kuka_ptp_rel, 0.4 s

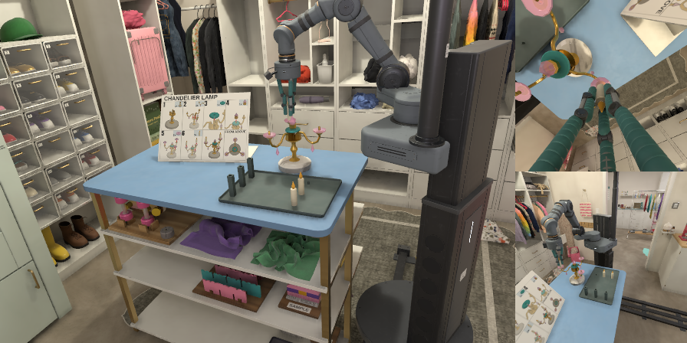R joints 32 -59 26 90 -21 74 68, 538 92 197, 1 0 -100, 87 49 1, 18. Torso joints 796. Base. Camera -483 1107 599, 71 -57 -41, -65 -75 -9

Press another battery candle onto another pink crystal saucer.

PTP_REL {A1 -0.12, A2 0.19, A3 0.12, A4 -0.24, A5 -0.04, A6 0.18, A7 -0.15}
GRIP(33.4)
